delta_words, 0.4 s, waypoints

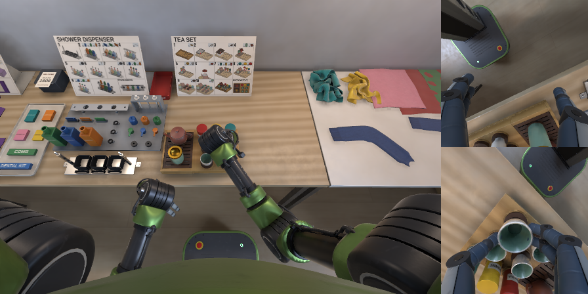R 28 779 374, 1 100 0, -67 0 -74, 42, tips 0 -29 145, 12 30 146, -12 29 146. L -229 777 186, 0 100 0, -82 0 57, 126, tips 0 75 145, 12 -74 146, -12 -74 146. Base. Head 0 62. Camera 1694, 0 88 47, 100 0 0

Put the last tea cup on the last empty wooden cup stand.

R left 3 down 1 near 1 tipaway 0 close 15t500523493i500480495m500483495 L right 0t500501500i500500500m500500500 B500500500 E500500
